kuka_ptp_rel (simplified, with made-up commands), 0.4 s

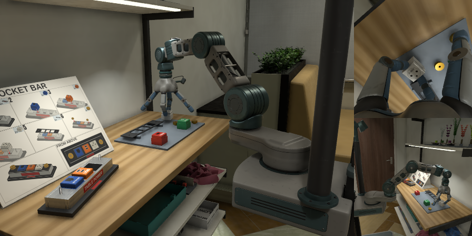R joints 19 -1 38 68 0 74 -131, 669 -202 57, 0 0 -100, -38 92 0, 35, tips 0 -26 156, 118 0 143, 0 28 157, -119 0 143. Torso joints 516. Base. Camera -160 871 392, 56 -78 -26, -82 -58 -2

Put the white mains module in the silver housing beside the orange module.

PTP_REL {A1 0.07, A2 -0.16, A3 -0.59, A4 -5.74, A5 0.35, A6 6.36, A7 -0.26}
GRIP(19.9)
SET_thumb({thumb_x 0.0, thumb_y 1.6, thumb_z -0.7})
SET_index({index_x -8.2, index_y 0.0, index_z 5.8})
SET_middle({middle_x 0.0, middle_y -2.3, middle_z -2.0})
SET_ring({ring_x 8.7, ring_y 0.0, ring_z 6.1})
